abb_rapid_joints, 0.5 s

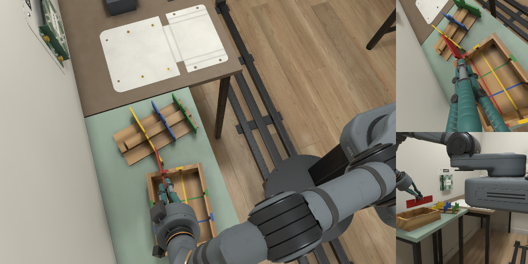R joints -24 18 59 84 142 -72 -23, 633 -114 158, 0 -75 -67, -100 1 -1, 10. Torso joints 806. Base. Camera 603 92 1024, -11 -36 -93, -95 32 -1
MoveAbsJ [-23.9,18.1,59.3,83.8,141.9,-71.8,-22.6], vmax, fine, tool0;
g_MoveTo 9.9;
Set_torso [805.8];
Set_base [0.0,0.0,0.0];

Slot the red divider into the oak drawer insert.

MoveAbsJ [-25.8,13.9,69.0,65.6,157.1,-85.9,-20.2], vmax, fine, tool0;
g_MoveTo 0.0;
